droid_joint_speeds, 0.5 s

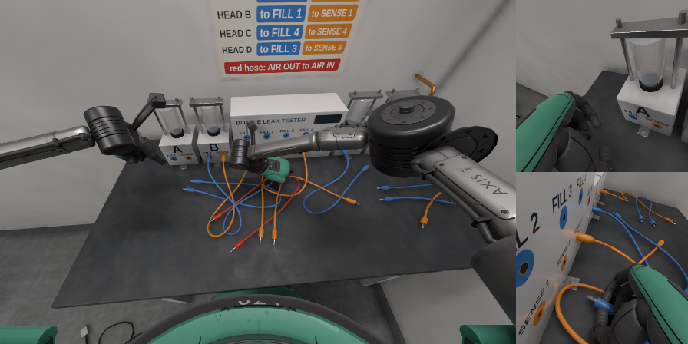R joints 87 6 -116 77 -117 98 1, 512 -69 850, 39 -5 -92, -10 -99 1, 0, tips 18 38 104, 18 60 107, 7 43 66, -10 40 59, -21 39 53. L joints 86 74 -92 128 42 -84 119, 461 292 978, 21 -16 -96, -58 -82 1, 14, tips 17 -27 107, 17 -67 108, 6 -44 74, -10 -40 66, -21 -39 59. Torso joints 300. Base. Head 0 47. Camera 108 0 1350, 63 0 -78, 0 -100 0

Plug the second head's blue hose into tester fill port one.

[0.19, 0.12, 0.15, 0.29, 0.11, 0.08, -0.03, 1.00, 0.000, 0.000, 0.000, 0.000, 0.000, 0.000, 0.000, 0.002, -0.005, 0.000, 0.002, -0.003, -0.001, 0.003, -0.002, 0.00, 0.01, 0.00, 0.01, 0.00, 0.00, 0.00, 0.86, 0.000, 0.000, 0.000, 0.000, 0.000, 0.000, 0.000, 0.000, 0.000, 0.000, 0.000, 0.000, 0.000, 0.000, 0.000, 0.000, 0.000, 0.000, 0.000, 0.00, 0.00]
